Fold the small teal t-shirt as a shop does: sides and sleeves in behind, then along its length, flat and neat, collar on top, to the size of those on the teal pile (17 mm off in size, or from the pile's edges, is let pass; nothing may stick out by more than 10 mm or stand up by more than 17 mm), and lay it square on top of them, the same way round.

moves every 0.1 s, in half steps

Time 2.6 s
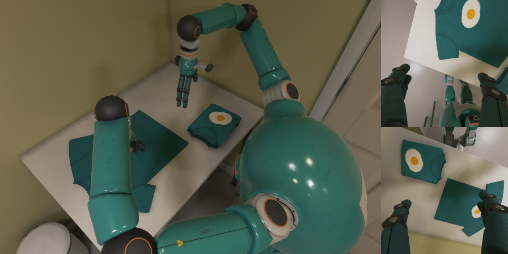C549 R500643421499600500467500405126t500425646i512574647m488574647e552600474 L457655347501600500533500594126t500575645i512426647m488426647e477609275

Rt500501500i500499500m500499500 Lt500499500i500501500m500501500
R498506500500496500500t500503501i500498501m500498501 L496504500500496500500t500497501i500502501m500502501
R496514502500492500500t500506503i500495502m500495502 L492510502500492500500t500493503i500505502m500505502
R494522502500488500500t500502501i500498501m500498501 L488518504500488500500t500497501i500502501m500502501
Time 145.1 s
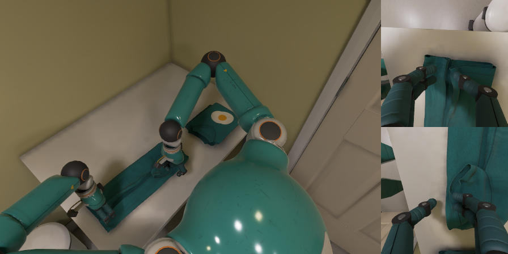C549 R485705375500600500423500564030t500476646i512523647m488523647e523625437 L427708333512599491424515563030t500524646i512477646m488477647e410619270

R500464502 L506460496506500508500
R496466508 L502462498506500506500
R492468514 L500466502504500506500
R486470524 L498468504504500506500
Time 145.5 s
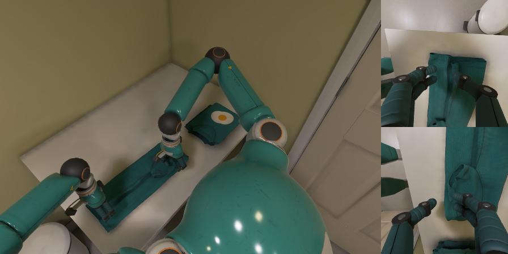C549 R485697376500600500423500564030t500476646i512523647m488523647e526621438 L428699332506600496423507563030t500524646i512477646m488477647e412616265

R482472530 L498470506504500506500
R478476532 L498472508504500506500
R478478532 L496474508504500504500
R480480532 L494478508502500504500
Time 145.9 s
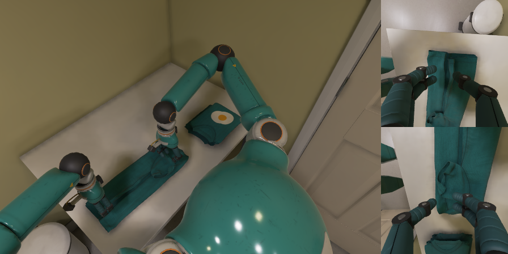C549 R481692382500600500423500563030t500476646i512523647m488523647e530620439 L428693334502600499423502564030t500524646i512477646m488477647e413614263

R482484528 L494482508502500504500
R488492516 L498490506e502492500
Le502492500
R500500500 L500500500
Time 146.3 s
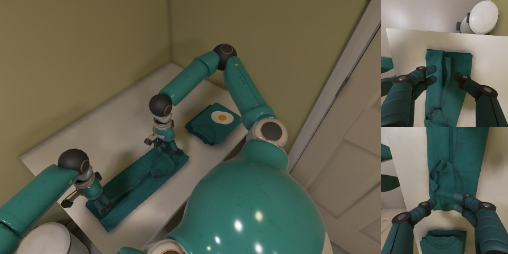C549 R478689387500600500423500564030t500476646i512523647m488523647e532620439 L427690335500600500423500564030t500524646i512477646m488477647e414612264

hold
R500502500t500498500i500502500m500502500
R496508506
R494516514t500497500i500503500m500503500
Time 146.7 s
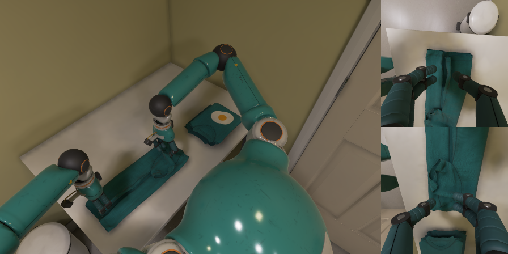C549 R477690388500600500423500564033t500474646i512524647m488524647e531620440 L427690335500600500423500564030t500524646i512477646m488477647e414612264

R490520518t500497500i500503500m500503500
R490524520t500497500i500503500m500503500
R490528520t500496500i500504500m500504500
R490528522
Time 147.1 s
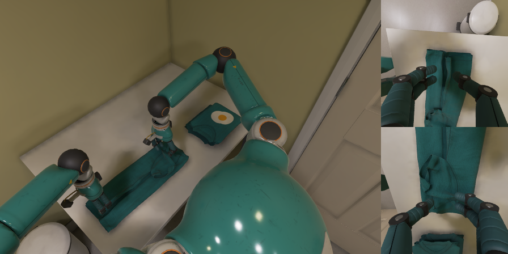C549 R475695392500600500423500563041t500471646i512528647m488528647e532624441 L427690335500600500423500564030t500524646i512477646m488477647e414612264

R494530520t500495500i500505500m500505500e502512504
R498530518t500497500i500503500m500503500e504508504
R502532514t500497500i500503500m500503500
R504532512i500502500
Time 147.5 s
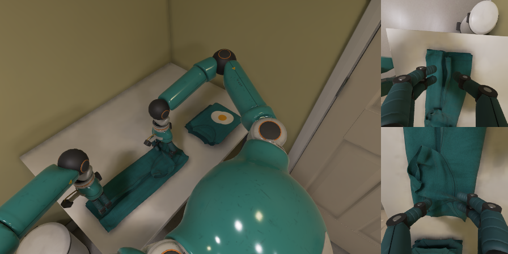C549 R475702396500600500423500564048t500467646i512532647m488532647e532626442 L427690335500600500423500564030t500524646i512477646m488477647e414612264

R504530510
R504528510
R504524510
R504518508
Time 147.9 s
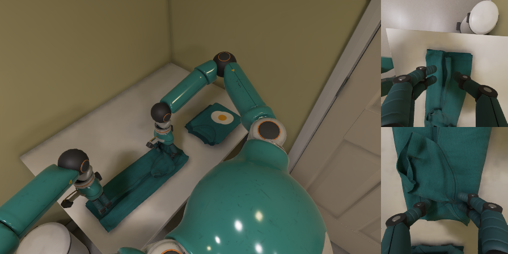C549 R476708398500600500423500564049t500466646i512533647m488532647e533630443 L427690335500600500423500564030t500524646i512477646m488477647e414612264

R502514508
R502510506
R502508506
R502506506
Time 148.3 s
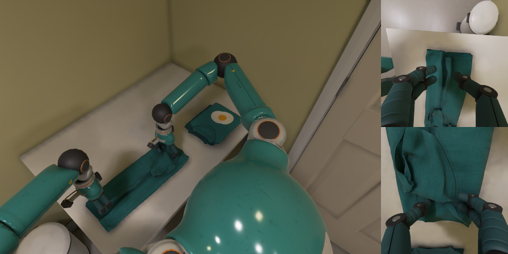C549 R476710400500600500423500563049t500466646i512533647m488532647e534631444 L427690335500600500423500564030t500524646i512477646m488477647e414612264

hold
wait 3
R500502500
Rt500497500i500503500m500504500
R498502502
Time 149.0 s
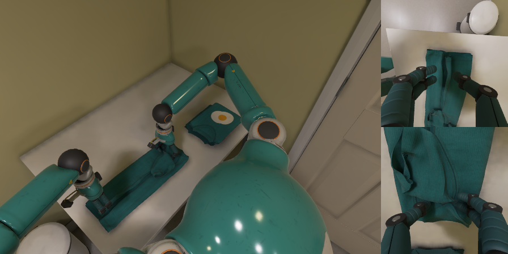C549 R476711400500600500423500564050t500466646i512533647m488533647e534631444 L427690335500600500423500564030t500524646i512477646m488477647e414612264

R496502504t500497500i500504500
R496500506t500495500i500506500m500505500
R496500506t500496500i500506500m500504500
R496500506t500494500i500509500m500506500
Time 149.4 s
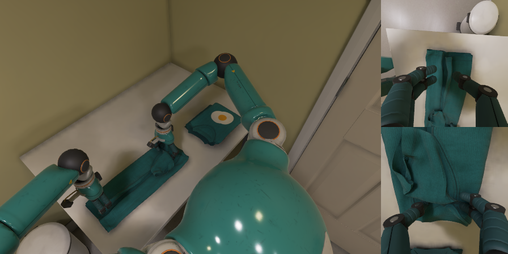C549 R476711401500600500423500564058t500462646i512537647m488537647e534632444 L427690335500600500423500564030t500524646i512477646m488477647e414612264

R496500504t500497500i500504500m500504500
R494500504t500494500i500505500m500507500
R494500506m500505500
R496500506t500493500i500505500m500507500
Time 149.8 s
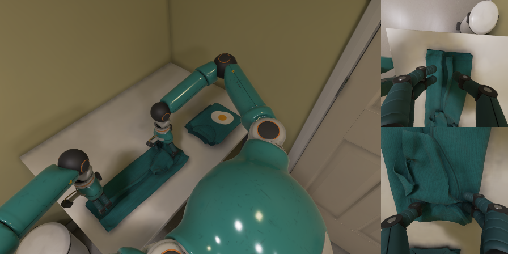C549 R474711402500600500423500563071t500455646i512544647m488543647e534632444 L427690335500600500423500564030t500524646i512477646m488477647e414612264

R496500506i500504500
hold
hold
hold
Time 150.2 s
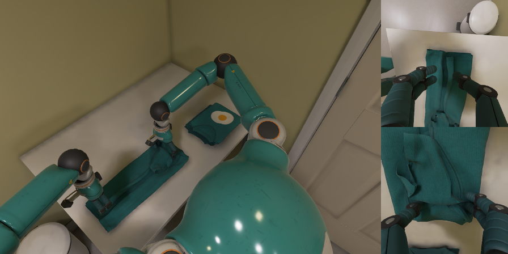C549 R474711403500600500423500564079t500451646i512547647m488547647e534632444 L427690335500600500423500564030t500524646i512477646m488477647e414612264

hold
R500496500t500501500
R500490500t500502500i500499500m500499500
R500486500t500501500
R500482498i500500499m500500499
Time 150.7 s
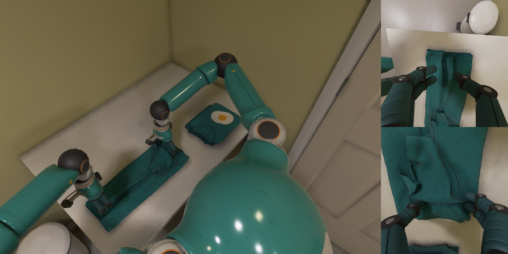C549 R474709403500600500423500563078t500452646i512547647m488547647e535631444 L427690335500600500423500564030t500524646i512477646m488477647e414612264

R500480498t500504500i500497500m500497500
R500478498t500509500i500494500m500494500
R498476496t500516499i500488500m500488500
R498474494t500503500i500496500m500496500
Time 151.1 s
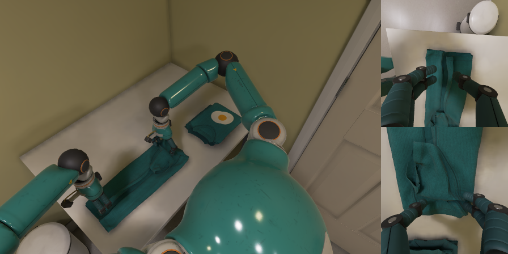C549 R474705403500600500423500563069t500457646i512543647m488543647e535629443 L427690335500600500423500564030t500524646i512477646m488477647e414612264

R498476488t500503500i500496500m500496500e496480494
R498476482t500498500
R498476478
R496476476t500501500i500497500m500497500
